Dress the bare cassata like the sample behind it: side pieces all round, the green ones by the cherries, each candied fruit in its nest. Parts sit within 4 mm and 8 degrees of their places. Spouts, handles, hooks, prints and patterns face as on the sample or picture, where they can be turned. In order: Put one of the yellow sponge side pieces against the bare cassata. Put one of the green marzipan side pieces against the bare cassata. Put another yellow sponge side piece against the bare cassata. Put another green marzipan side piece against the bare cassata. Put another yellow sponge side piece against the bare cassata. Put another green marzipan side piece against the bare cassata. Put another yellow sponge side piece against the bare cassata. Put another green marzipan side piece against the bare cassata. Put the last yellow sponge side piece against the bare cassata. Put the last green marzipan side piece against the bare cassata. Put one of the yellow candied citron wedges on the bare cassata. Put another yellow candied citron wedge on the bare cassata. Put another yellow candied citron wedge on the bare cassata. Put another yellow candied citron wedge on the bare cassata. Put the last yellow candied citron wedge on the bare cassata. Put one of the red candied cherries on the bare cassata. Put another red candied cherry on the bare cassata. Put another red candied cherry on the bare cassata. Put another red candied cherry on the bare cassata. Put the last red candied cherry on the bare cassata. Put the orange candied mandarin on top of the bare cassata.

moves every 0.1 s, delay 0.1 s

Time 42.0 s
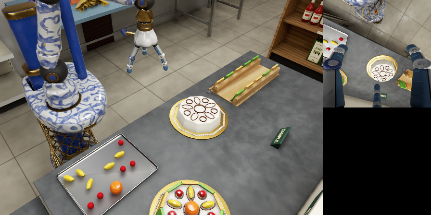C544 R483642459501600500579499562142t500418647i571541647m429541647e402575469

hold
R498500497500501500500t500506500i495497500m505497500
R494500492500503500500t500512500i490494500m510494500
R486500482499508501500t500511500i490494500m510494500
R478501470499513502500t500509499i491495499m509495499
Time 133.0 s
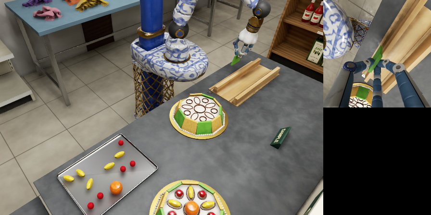C544 R596672523489598514566518427005t500484647i506505646m493504646e546577562

R449501462498500499500
R448500462497500499500
R448500462497500499500
R449501462498500499500
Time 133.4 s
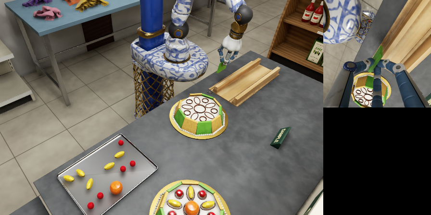C544 R574672506491599511566515427005t500484647i506505646m493504646e535574558

R449501462498500499500
R449501462
R449500462498500500500e512504488
R449500461497500499500e516506483
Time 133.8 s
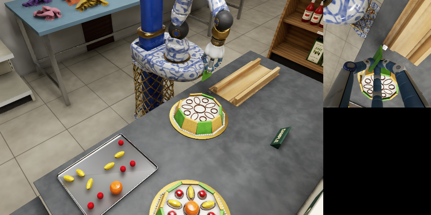C544 R552672490493599509567511426005t500484647i506505646m493504646e534575555

R448501461
R450505463498500500500
R460519470
R471531479499500500500
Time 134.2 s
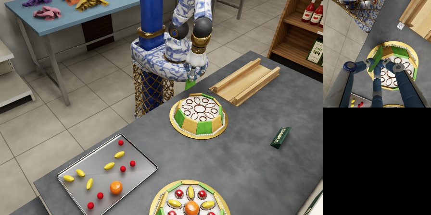C544 R530673474495600507567508426005t500484647i506505646m493504646e541578545

R485530488
R495522495
R499511500
hold
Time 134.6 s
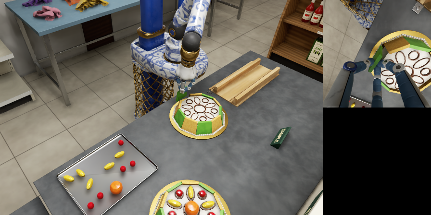C544 R522684468495600507567508426005t500484647i506505646m493504646e545583534

R500501500
hold
R500500499499500500500
R501503498497500500500
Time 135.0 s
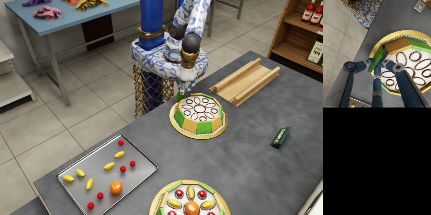C544 R522685468495600506567508426005t500484647i506505646m493504646e545583533

R503507498495501499500
R504511497495501499500
R503512498496500499500
R501510499
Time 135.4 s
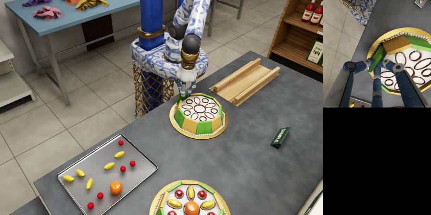C544 R524688467496600501566503425005t500484647i506505646m493504646e545583534

R500506500t500505498i495496497m505497497
R500503499t500502499i498499499m502499499
R501500499t500499500i501500500m499500500
R503498497t500499500i501501500m499500500
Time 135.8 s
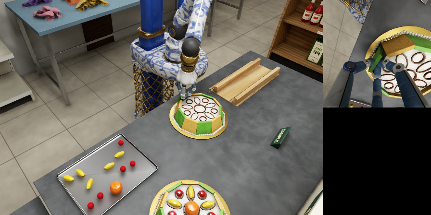C544 R524691467496600499566502425006t500484647i506505646m493505646e545583533

R504498496t500498500i502501500m498501500
Rt500498500i502501500m498501500
Rt500495500i506503500m493503500
R500499500t500495499i509504500m491504500
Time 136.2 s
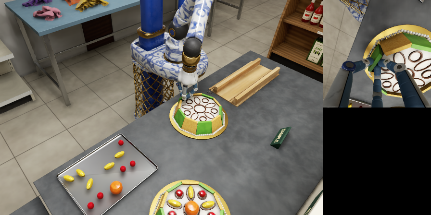C544 R525691466496600499566502425010t500481647i508506646m491506646e546584533

Rt500498499
Rt500502499
Rt500502500
hold
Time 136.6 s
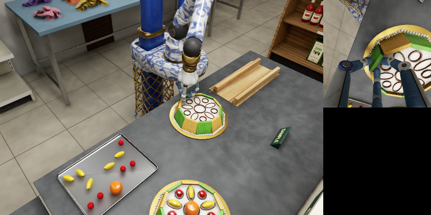C544 R525691466496600499566501425024t500478646i517510646m483510646e546584533

hold
hold
R500495499
R502489498t500497500i503502500m497502500
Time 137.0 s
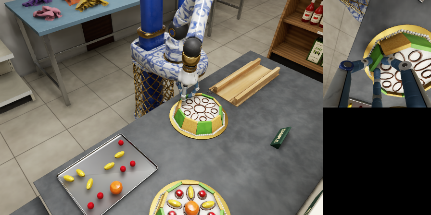C544 R525691466496600499566501425025t500479646i517510646m483510647e546584533

R506480496i504502500m496502500
R512474495500501499500t500497500
R528479498500503498500e506497511
R542488501501504498500
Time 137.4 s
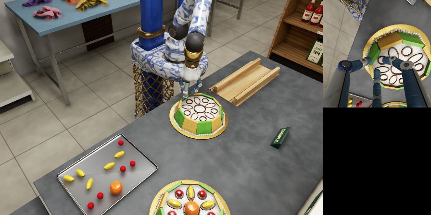C544 R528683464497600499566501425031t500476647i520512646m479512647e545582536

R547496501501504499500
R541501501501503498500
R530502501
R519502500500501499500
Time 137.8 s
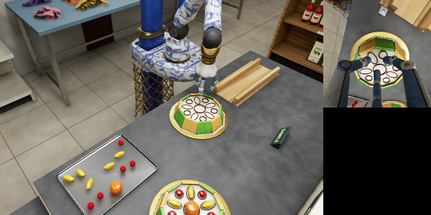C544 R546680464499600500562500421033t500475647i521512647m479512647e550583539

R508501500
R502500500
hold
hold
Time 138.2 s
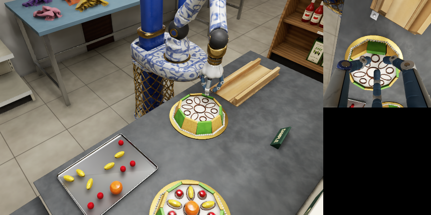C544 R551681465500600500561500421033t500475647i521512647m479512647e552583539

hold
B500497500
B500492500
B500486500
B500480500
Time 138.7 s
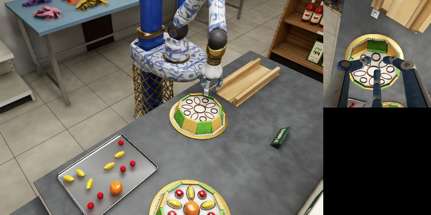C544 R549681463500600500561500421033t500475647i521512647m479512647e551583538

B499474500
B499468500
B499463500
B500459500
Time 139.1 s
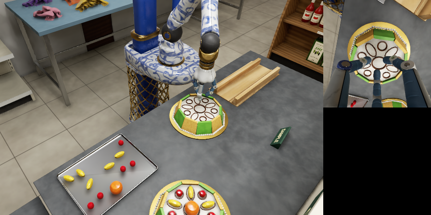C544 R540681455500600500561500421033t500475647i521512647m479512647e543583531

B500454500
B499450500
B499447500
B499445500
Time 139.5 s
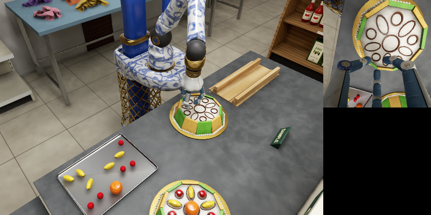C544 R525681441500600500561500421033t500475647i521512647m479512647e528583518

B499443500
B499441500
B499439500
B499439499
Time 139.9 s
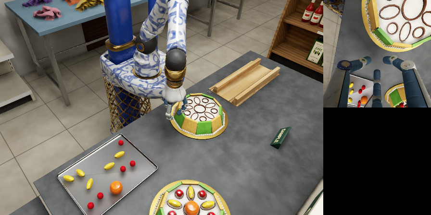C544 R506681425500600500561500421033t500475647i521512647m479512647e510583501

B499439499
B499440500
B499441501
B499443500
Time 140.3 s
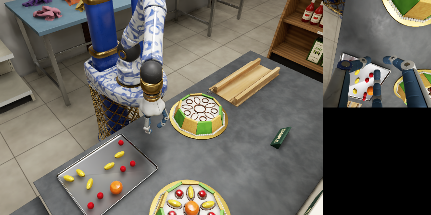C544 R487681407500600500561500421033t500475647i521512647m479512647e490583484

B499446500
B499449500
B499452500
B500456500
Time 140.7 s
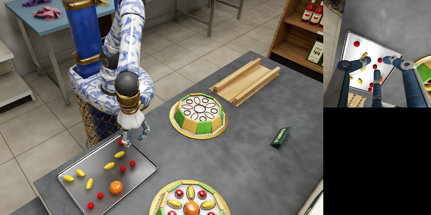C544 R469681392500600500561500421033t500475647i521512647m479512647e472583468

B500461500
B499466500
B499472500
B500477500
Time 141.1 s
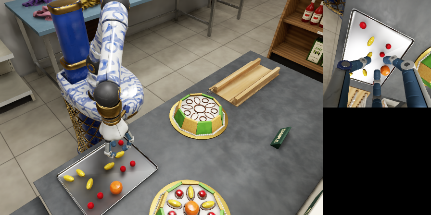C544 R457681381500600500561500421033t500475647i521512647m479512647e459583457

B500482499
B500488500
hold
hold
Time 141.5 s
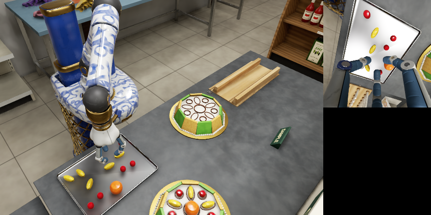C544 R452681377500600500561500421033t500475647i521512647m479512647e453583451

hold
hold
R499506500
R498514502
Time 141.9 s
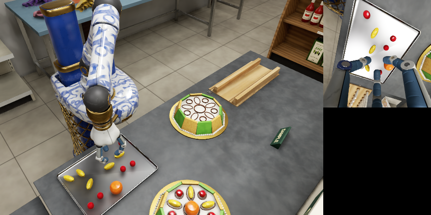C544 R452681377500600500561500421033t500475647i521512647m479512647e453583451

R495526503
R493534503
R495530503
R497521502
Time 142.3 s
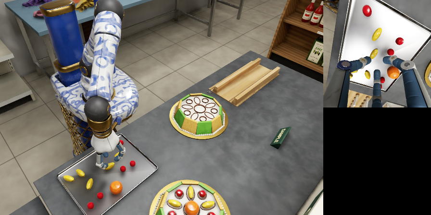C544 R450693378500600500561500421033t500475647i521512647m479512647e455586448

R498510502
hold
hold
R500500500
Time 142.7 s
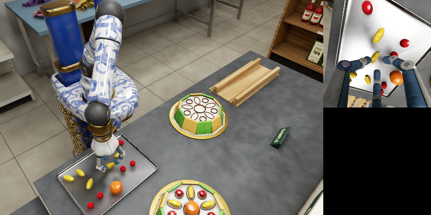C544 R449697378500600500561500421033t500475647i521512647m479512647e456587445

R500501500
R499504501501502500500
R498508503501504500500
R498512503500505500500
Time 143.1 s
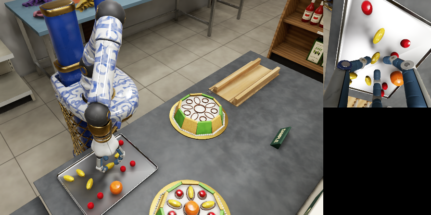C544 R449698379500600500560500420033t500475647i521512647m479512647e456587445

R498513502500505500500t500503500i498499500m502499500
R499511501t500505500i496498500m504498500
R500508500t500505500m504498500
R500504501t500505500i496498500m504498500
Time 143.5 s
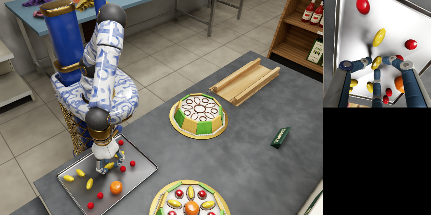C544 R449703380500600501555501417027t500479647i519511647m481511647e458589443

Rt500505500i496497500m504498500
Rt500501500i499499500m501499500
Rt500503498i495497497m505497497
Rt500505497i493496496m508495496
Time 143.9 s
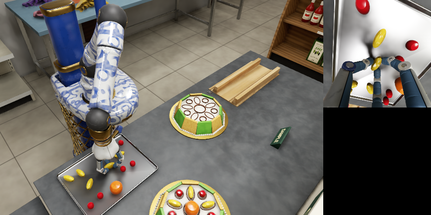C544 R449704380500600501555500417023t500482647i517510647m483510647e458589442

Rm507496497
R500499500t500506498i494496498
R500493500m506496497
R501485501i495496498m506495497
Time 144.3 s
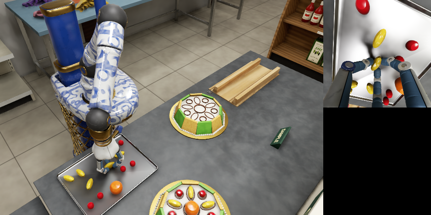C544 R449703380500600501555501417020t500482646i515509646m485510646e458589442

R504471504500501500500e496489518
R508460507500503500500e493485527
R518458517500507500500
R529463527500510500500
